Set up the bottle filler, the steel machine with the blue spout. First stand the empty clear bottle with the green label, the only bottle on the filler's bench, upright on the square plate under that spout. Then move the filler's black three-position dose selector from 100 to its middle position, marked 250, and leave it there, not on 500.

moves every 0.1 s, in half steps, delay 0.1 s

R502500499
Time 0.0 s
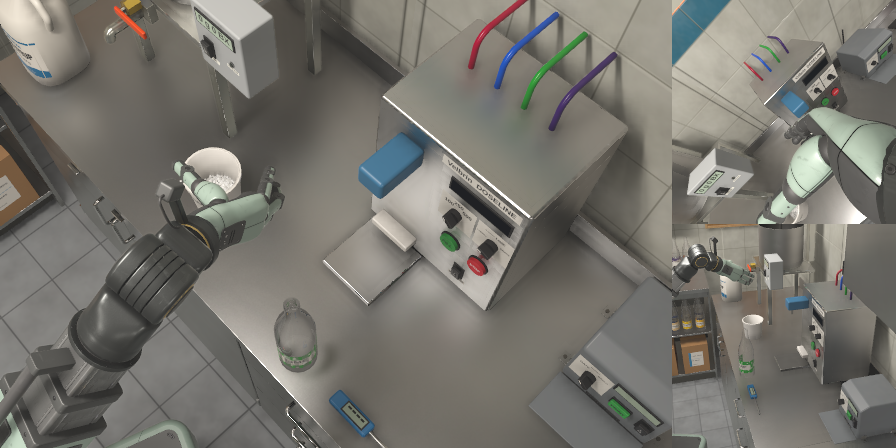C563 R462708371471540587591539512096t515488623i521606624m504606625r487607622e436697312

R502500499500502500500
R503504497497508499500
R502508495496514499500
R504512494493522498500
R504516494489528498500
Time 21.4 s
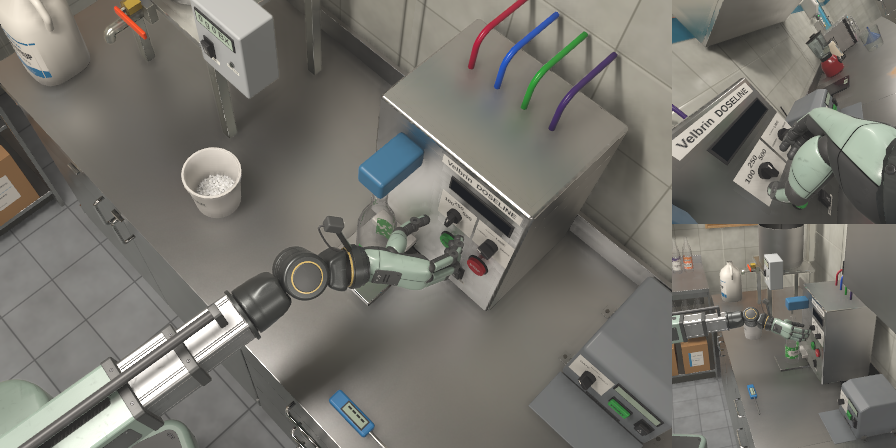C563 R535761375559527576579502438048t515516624i521582625m504578625r487578622e463752338

R464488441
R470488447i500498500
R477490459i500497500
R486494473i500497500
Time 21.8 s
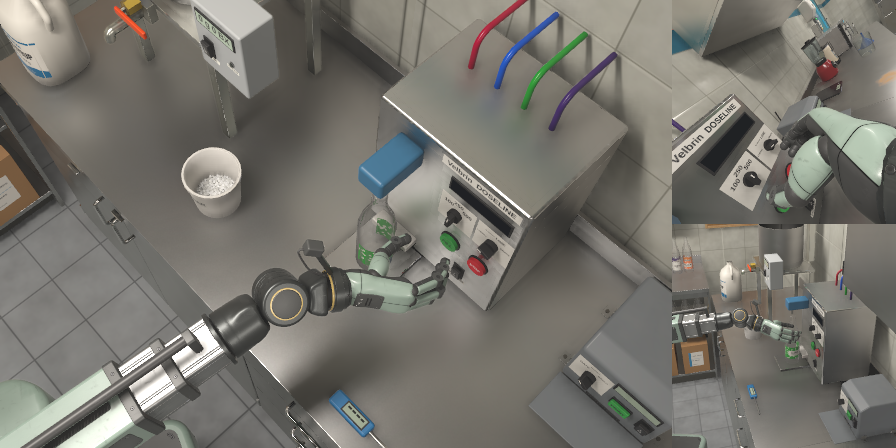C563 R529759366559527576579502438051t515514624i521581625m504579625r487579622e457751329

R495496485
hold
hold
hold
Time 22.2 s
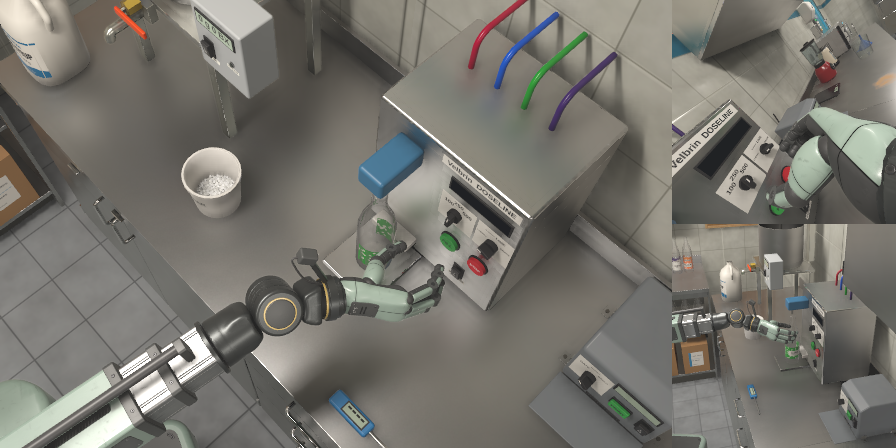C563 R528758364559527576579502438050t515514624i521579625m504579625r487579622e456751328

hold
hold
hold
hold
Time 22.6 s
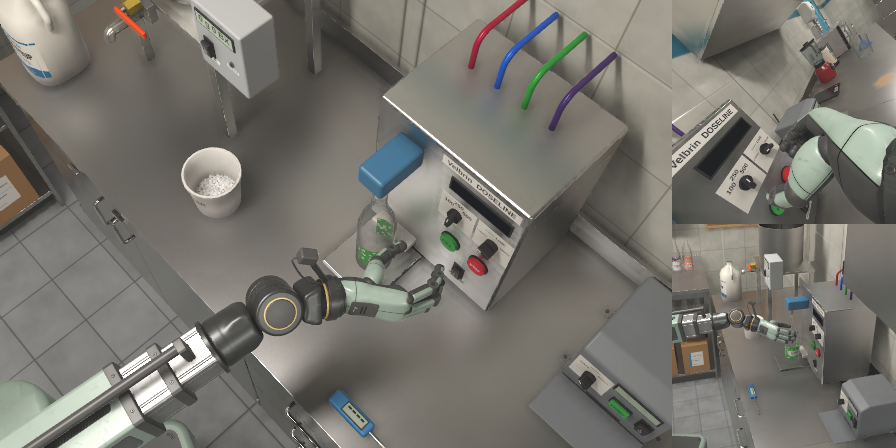C563 R528758364559527576579502438050t515514624i521579625m504579625r487579622e456751328

hold
hold
hold
hold
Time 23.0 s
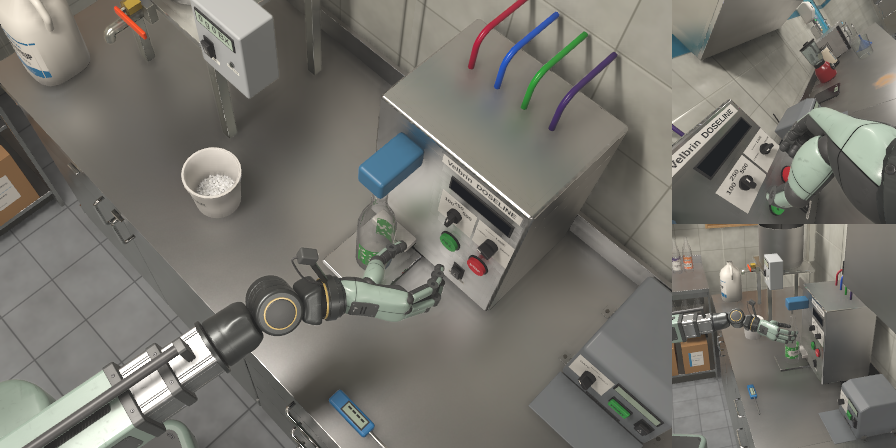C563 R528758364559527576579502438050t515514624i521579625m504579625r487579622e456751328

done
